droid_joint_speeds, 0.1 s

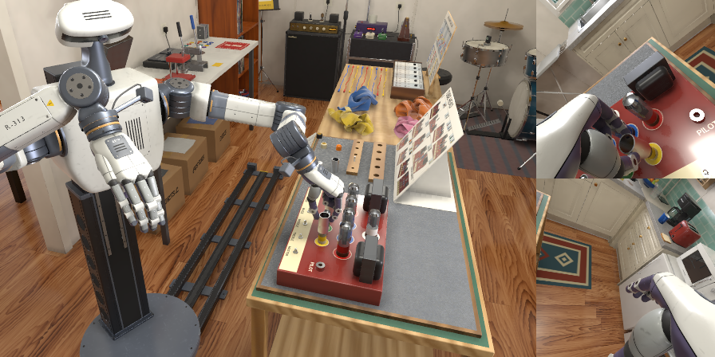R joints 107 45 -72 110 78 -98 62, 524 -166 336, 0 0 -100, 100 0 0, 96, tips 15 -12 123, 21 106 124, 4 106 125, -13 107 122, -28 104 102. L joints 74 47 -65 102 44 -96 74, 617 275 144, 1 0 -100, -86 -50 -1, 13, tips 15 -27 124, 15 -63 126, 7 -45 63, -10 -42 56, -22 -42 51. Torso joints 701. Base. Camera 1146 -461 788, -61 61 -51, 70 71 2

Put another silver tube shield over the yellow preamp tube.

[0.00, 0.00, 0.00, 0.00, 0.00, 0.00, 0.00, 0.00, 0.000, 0.000, 0.000, 0.000, 0.000, 0.000, 0.000, 0.000, 0.000, 0.000, 0.000, 0.000, 0.000, 0.000, 0.000, -0.04, 0.00, -0.01, 0.00, -0.03, 0.03, 0.02, 1.00, 0.000, 0.000, 0.000, 0.000, 0.000, 0.000, 0.000, 0.000, 0.000, 0.000, 0.000, 0.000, 0.000, 0.000, 0.000, 0.000, 0.000, 0.000, 0.00]
